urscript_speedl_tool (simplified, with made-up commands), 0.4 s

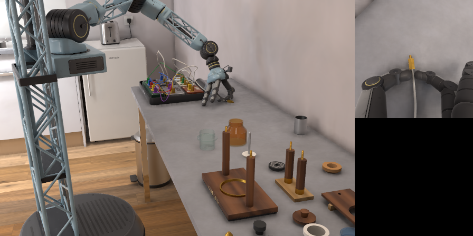R 226 592 1903, 27 86 -43, -75 -9 -65, 3, tips 0 -16 158, 30 123 158, 0 11 160, -30 125 157. Base. Camera 599, -1 33 94, 100 3 0

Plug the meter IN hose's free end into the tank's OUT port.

speedl(in_tool([0.000, 0.000, 0.000, 0.00, 0.00, 0.00]), a=5)
rq_move(254)
set_thumb([0.000, 0.005, 0.000])
set_index([0.000, 0.000, 0.000])
set_middle([0.000, -0.006, 0.000])
set_ring([0.000, 0.000, 0.000])
set_base([0.000, 0.000, 0.000])
